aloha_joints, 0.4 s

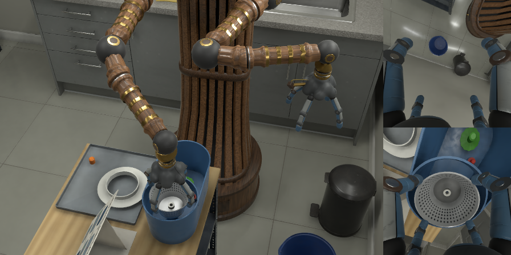R joints 9 90 -111 59 101 -72 -20, 824 -5 203, -1 -1 -100, 36 93 -1, 150, tips 0 -85 179, 84 0 179, 0 85 179, -85 -1 179. L joints -27 89 89 132 -88 -93 -43, 444 481 348, 2 -1 -100, -47 -89 0, 195, tips 0 110 179, 110 0 179, 0 -110 179, -110 0 179. Torso joints 434. Base. Camera 1844 336 1638, -68 -17 -71, -21 98 -3
[-0.474, 1.545, 1.553, 2.306, -1.542, -1.616, -0.744, 1.00, 0.000, 0.110, 0.179, 0.110, 0.000, 0.179, 0.000, -0.110, 0.179, -0.110, 0.000, 0.179, 0.154, 1.564, -1.944, 1.030, 1.763, -1.256, -0.356, 0.77, 0.000, -0.085, 0.179, 0.084, 0.000, 0.179, 0.000, 0.085, 0.179, -0.085, -0.001, 0.179, 0.434, 0.000, 0.000, 0.000]

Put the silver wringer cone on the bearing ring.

[-0.473, 1.545, 1.553, 2.305, -1.542, -1.616, -0.744, 1.00, 0.000, 0.110, 0.179, 0.110, 0.000, 0.179, 0.000, -0.110, 0.179, -0.110, 0.000, 0.179, 0.146, 1.526, -1.946, 1.006, 1.737, -1.236, -0.360, 0.69, 0.000, -0.074, 0.179, 0.063, 0.001, 0.179, -0.001, 0.065, 0.179, -0.064, 0.000, 0.179, 0.434, 0.000, 0.000, 0.000]
